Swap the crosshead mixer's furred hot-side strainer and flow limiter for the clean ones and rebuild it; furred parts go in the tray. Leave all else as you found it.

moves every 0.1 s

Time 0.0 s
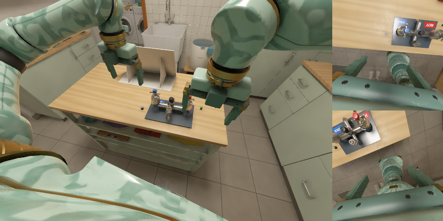C551 R529565300500600500593500462110e595507271 L463565342500600499593500463110e398530318 E522551

hold
B501500504
B504500513
R500500500 L500500500 B508500526
B512501540
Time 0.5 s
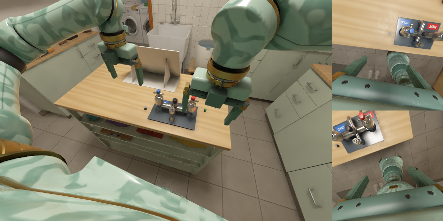C551 R529565300500600500593500462110e595507270 L463565342500600499593500463110e399530319 E522551

B515501551
B518501561
B520502568
B522502573
B522502576
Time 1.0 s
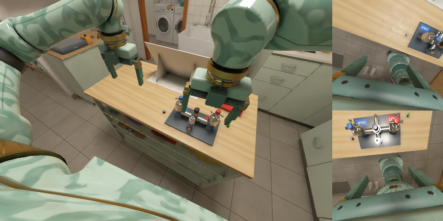C551 R529565300500600500593500462110e596507267 L463565342500600499593499463110e400530319 E522551

B522502576
B521502572
B520501567
L500499499 B518501559
B514501549
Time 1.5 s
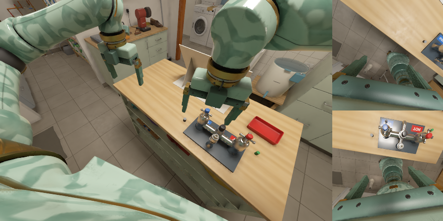C551 R529565300500600500593500462110e596507268 L463565342500600499593499463110e399530318 E522551

B511501538
B508500525
B503500511
hold
R500499498
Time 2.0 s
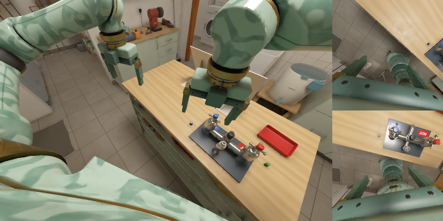C551 R529565300500600500593500462110e595507271 L463565342500600499593499463110e398530318 E522551

hold
hold
hold
hold
hold
hold
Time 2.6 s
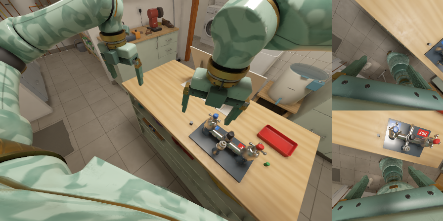C551 R529565300500600500593500462110e595507271 L463565342500600499593499463110e398530318 E522551

hold
E494500
E472498
E440496
E407494
E382493
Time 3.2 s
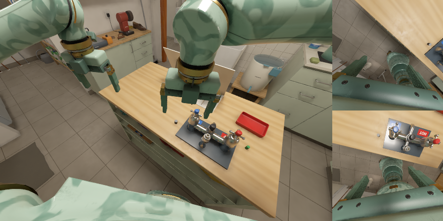C550 R510565305500600500599500488110e582507294 L436565328500600499599499489110e379530288 E507550

E371492
E377493
E398494
E432496
hold
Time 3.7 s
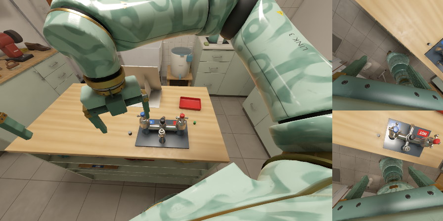C548 R470566298500600500591500542110e537508328 L395566279501600499590499543110e368531215 E475548

hold
hold
hold
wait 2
R506502504500506500460
R514505510500512500460
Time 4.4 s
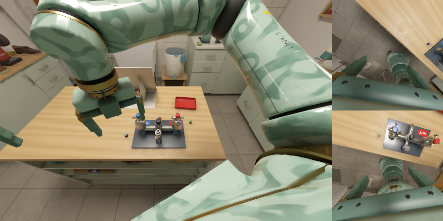C548 R469566298500600500591500542105e535508329 L394566276501600500589499546110e369531211 E473548

R525509518500516500460
R534513525500518500460
R540516529501519500500
R542518530500519499500
R542518531500519499500
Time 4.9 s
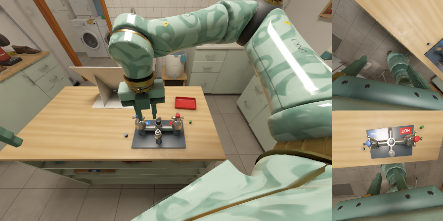C548 R487574311500600500599500510034e556514334 L394566276501600500589499546110e369531211 E473548

R543518532500519500500
R543519531501519500500
R542519530501519499500
R534518525500519499500
R525515519500518500500
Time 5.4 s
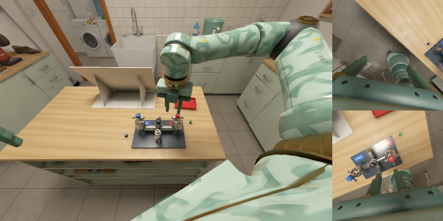C548 R509584327500600500597500474034e581522331 L394566276501600500589499546110e369531211 E473548

R514512511501513500500
R506509504501507499500
R501506500
R500504500500501500500
hold
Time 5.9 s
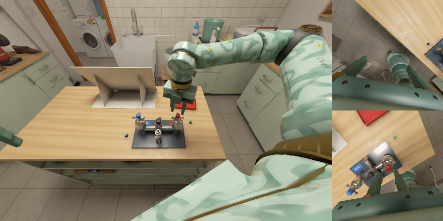C548 R513589330500600500592500462034e585525330 L394566276501600499589499546110e369531211 E473548

hold
hold
hold
hold
R501501501
R503502502
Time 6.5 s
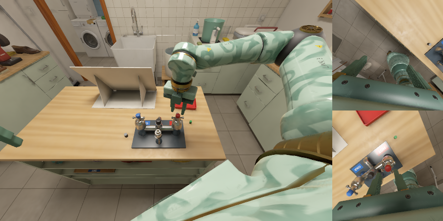C548 R513589330500600500592500462034e585525330 L394566276501600499589499546110e369531211 E473548

R503505502
R502508501
R501512500
R500514500
R500512500
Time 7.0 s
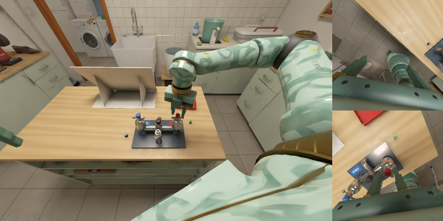C548 R514595331500600500592500462034e585528330 L394566276501600499589499546110e369531211 E473548

R500507499
R500504499
hold
R500501500
R501500500500500500466
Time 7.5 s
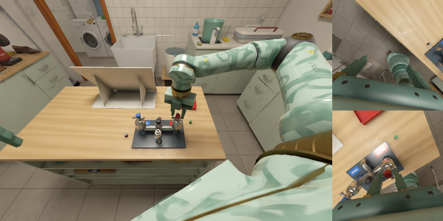C548 R514597331500600500592500462034e585529331 L394566276501600499589499546110e369531211 E473548

R501500500
hold
hold
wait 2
R500492499501505500500
R502485499501511500500
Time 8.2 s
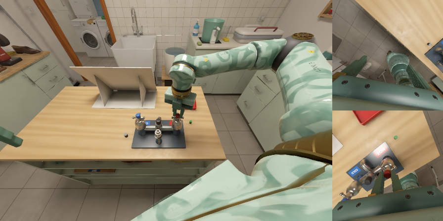C548 R514597331500600500592500461019e585529331 L394566276501600499589499546110e369531211 E473548

R509483499500516500500
R519489499499519500500
R533501499500519500500
R545513499500519500500
R548523498500519500500
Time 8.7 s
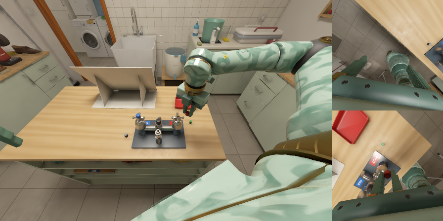C548 R524593331499600501575501434019e599531323 L394566276501600499589499546110e369531211 E473548

R545530498500519499500
R540538498500519499500
R534543499500520500500
R526547500500520500500
R519549500500519500500
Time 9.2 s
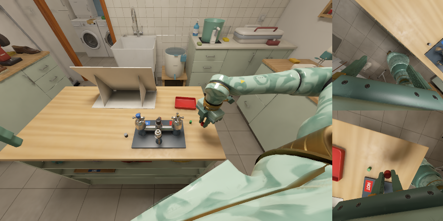C548 R546612330500600500547500412019e613539310 L394566276501600500589499546110e369531211 E473548

R511545500501519500500
R504536500501518500500
R501523500500512500500
R500512499500506501500
R500506499501503501500
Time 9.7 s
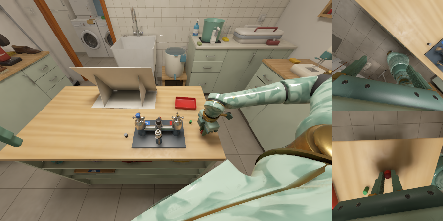C548 R550632330500600500519500402019e612544312 L394566276501600499589499546110e369531211 E473548

R500503500500501500514
hold
hold
hold
hold
hold
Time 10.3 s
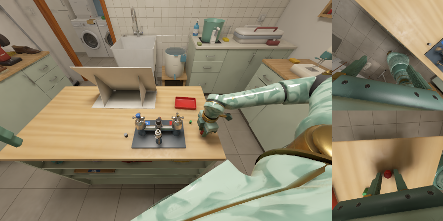C548 R550633330500600500518500402033e611544312 L394566276501600499589500546110e369531211 E473548

R500492499501501500500
R500483499501502500500
R499470499500502500500
R497459500500503500500
R493451500500503500500
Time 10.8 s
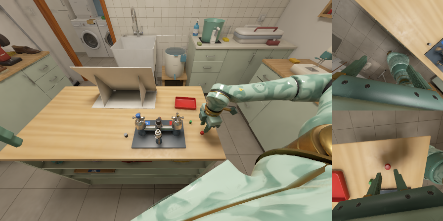C548 R549618330500600501514501401033e614541309 L394566276501600499589500546110e369531211 E473548

R488448500499503499538e499487503
R481451499499503499500e491486512
R473454500500503500500e482486519
R465462500500503500500e472484527
R457469501499503500500e464483532
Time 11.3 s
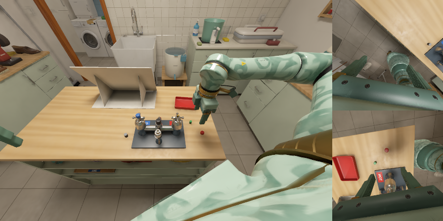C548 R537596330500600501509501400071e608534316 L394566276501600499589500546110e369531211 E473548

R451480501499503499500
R449491501500503500500
R459502500500503501500
R472509500500503501500
R486510500
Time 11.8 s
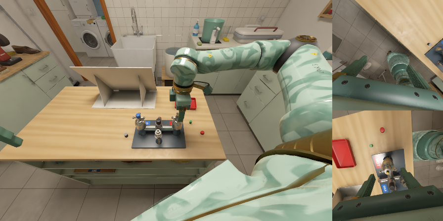C548 R514593331501600500503500400071e587530330 L394566276501600499589500546110e369531211 E473548

R496509500
R500506500
R501503500
R500501500
hold
hold
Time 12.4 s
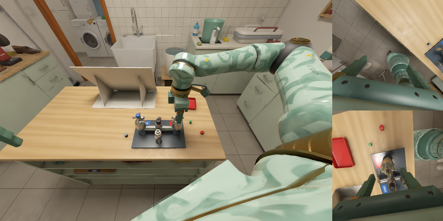C548 R514595331500600500502500400071e585532331 L394566276501600499589500546110e369531211 E473548

hold
R501506500500501500500
R501513500500503500500
R500513500500503500500
R500510499500502500500
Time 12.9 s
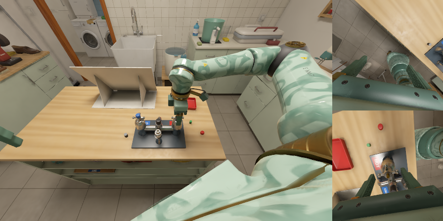C548 R514600331500600500499500400071e585534331 L394566276501600499589500546110e369531211 E473548

R500506499
R500503499
R500501500
hold
R500500500500500500460
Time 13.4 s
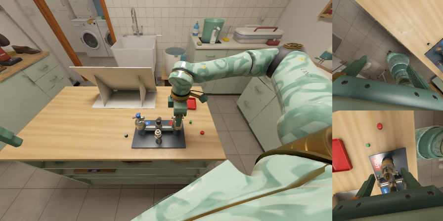C548 R514602331500600500499500400069e585535331 L394566276501600499589499546110e369531211 E473548

R500500500500500500460
R500500500500500500460
R501500500500500500490
R501500500500500500490
R500500499500500500490
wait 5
R500492500500506500500
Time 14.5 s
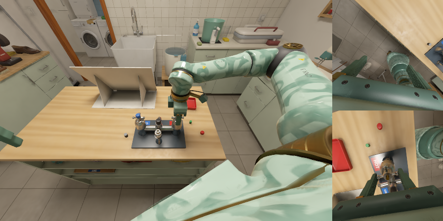C548 R514602331500600500499500400057e585535331 L394566276501600499589499546110e369531211 E473548

R501483500500512500500
R501470499500516500500
R503461499500518500500
R512469502500519500500
R523487503500519500500
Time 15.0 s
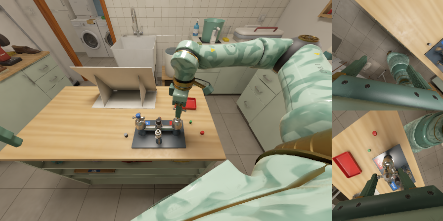C548 R516587331500600500470500405057e588530329 L394566276501600500589499546110e369531211 E473548

R533508502500519500500
R539525498500519500500
R538536492500520500500
R533541485500519499500
R528543480500519499500
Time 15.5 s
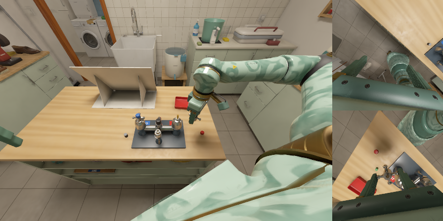C548 R534601329500600500438500422057e605537318 L394566276501600499589499546110e369531211 E473548

R523543476500519500500
R518544472500519500500
R514544471500519500500
R509539477500519501500
R505531485500518501500
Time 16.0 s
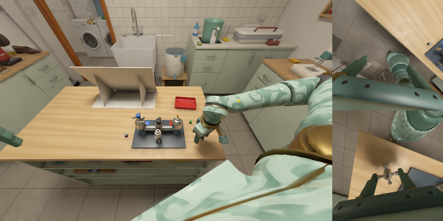C548 R544625315500600500414500448057e611545312 L394566276501600499589499546110e369531211 E473548

R503520492500513500500
R501512497500507500500e497502503
R500506499500503500500
R499503500501501500514
R500501500
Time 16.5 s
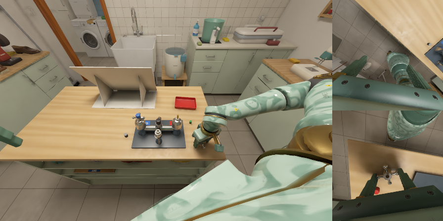C548 R544631313500600500408500460062e610547313 L394566276501600500589499546110e369531211 E473548

hold
hold
hold
hold
R500493500
R500486500
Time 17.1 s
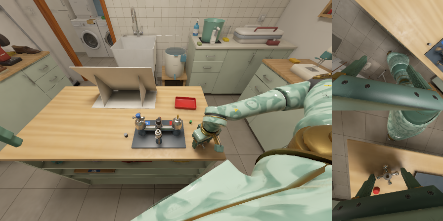C548 R544631313500600500408500460071e611547313 L394566276501600499589500546110e369531211 E473548

R501475503
R501465507
R501458511
R502455515
R502454516
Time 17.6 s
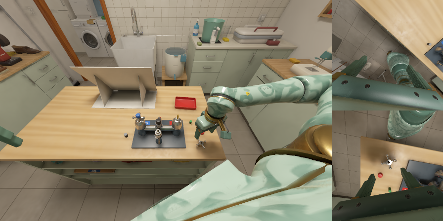C548 R545612318500600501408500460071e615541309 L394566276501600499589499546110e369531211 E473548

R502455517
R501461515
R501468513
R501478509
R500486505
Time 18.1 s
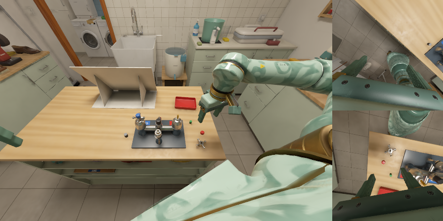C548 R545593325499600501408500460071e616537308 L394566276501600499589500546110e369531211 E473548

R500494502
hold
hold
B500501500
B500508500
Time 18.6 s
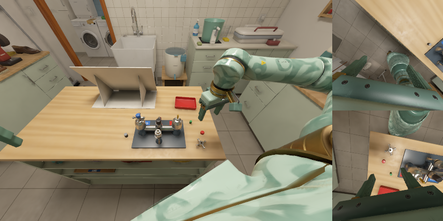C548 R545591326500600500408500461071e615537308 L393566276501600499589500546110e369531211 E473548

B499520500
B499531500
B499537500
B499536500
B499529500
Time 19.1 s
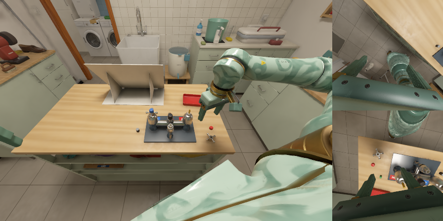C548 R546591326500600500408500461071e618537309 L394566276501600500589499546110e371531212 E473548

B499517500
hold
hold
hold
hold
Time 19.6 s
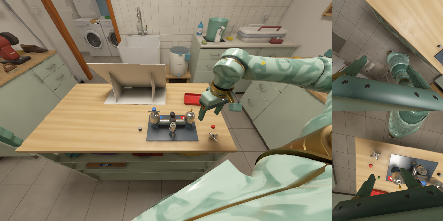C548 R545591326500600500408500461071e615537308 L394566276501600499589500546110e369531211 E473548

R498499500500501500500
R496499504500506500500
R492499510500511500460
R483499519500515500460
R475499525500518500471
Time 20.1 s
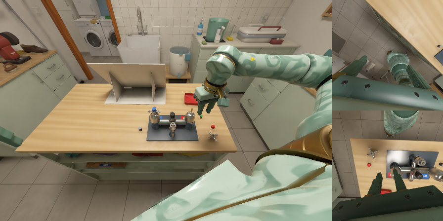C548 R540591332500600500403500478030e611537313 L394566276501600500589500546110e369531211 E473548

R472501528500519500500
R475505526500519500500
R485511517500519500500
R495516506501518501500
R500514500501513501500
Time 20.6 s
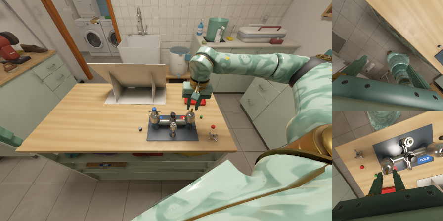C548 R531596341500600500401500512027e601539322 L394566276501600499589500546110e369531211 E473548

R501508499501507500500
R500504500500503500500
R500503499
hold
hold
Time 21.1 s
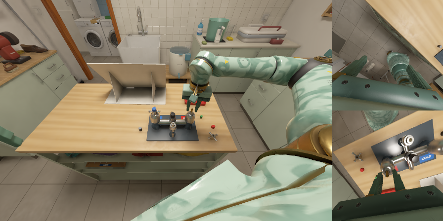C548 R531598341500600500401500516027e601540322 L394566276501600499589500546110e369531211 E473548

hold
hold
R500505500
R501510499
R501510499
R501507499
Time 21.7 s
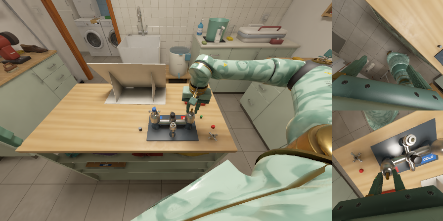C548 R532602341500600500401500516027e601541322 L394566276501600499589500546110e369531211 E473548

R500505500
hold
hold
R500500499500500500473
hold
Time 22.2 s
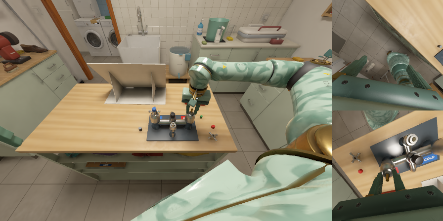C548 R532603341500600500401500516019e601542322 L394566276501600499589499546110e369531211 E473548

hold
hold
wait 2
R501493500500506500500
R501485500500512500500
R500474500500516500500
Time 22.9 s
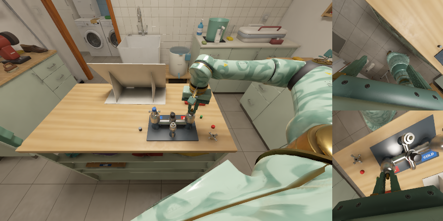C548 R532600341500600500403500524013e601541321 L394566276501600499589500546110e369531211 E473548

R501467501500518500500
R506476509500519500500
R512492520500519500500
R518510530500519500500
R521522536500519500500
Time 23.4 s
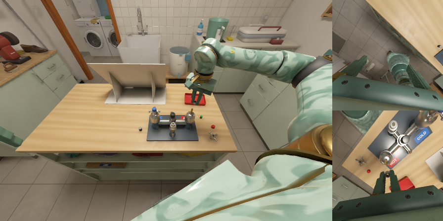C548 R536592349500600500417500556013e603539320 L394566276501600500589499546110e369531211 E473548

R521531537500519500500e501506499
R520535535501519500500
R518539532501520500500
R516543527501519500500
R513546522501519500500
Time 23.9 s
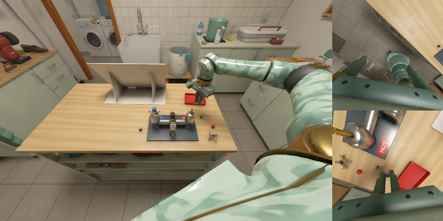C548 R547612366500600499442501582013e602545321 L394566276501600500589499546110e369531211 E473548

R510548517501519500500
R505541510501519500500
R502531504501518500500
R501520501501513500500
R500512499501507500500
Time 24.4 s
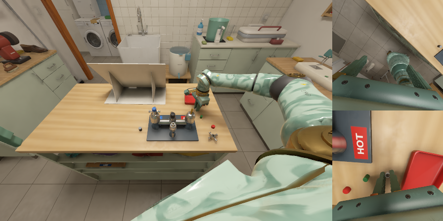C548 R550631371500600500471500596013e598553322 L394566276501600499589499546110e369531211 E473548

R500506499
R500503500500500500514
hold
R500501500
hold
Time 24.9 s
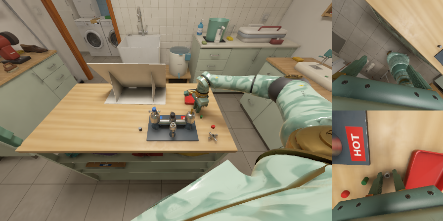C548 R550633371500600500473500596027e597554322 L394566276501600499589500546110e369531211 E473548

hold
hold
hold
R500492500
R500483499
R500470498
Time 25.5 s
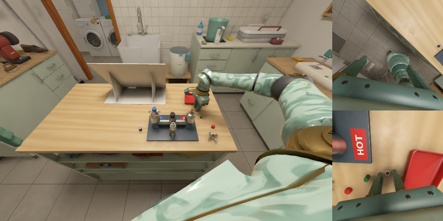C548 R550629371500600501473500596027e598552322 L394566276501600499589500546110e369531211 E473548

R499460497500501500500
R497453493500506500500
R493451487499510500536
R489451480499513500500
R486455475499513500500
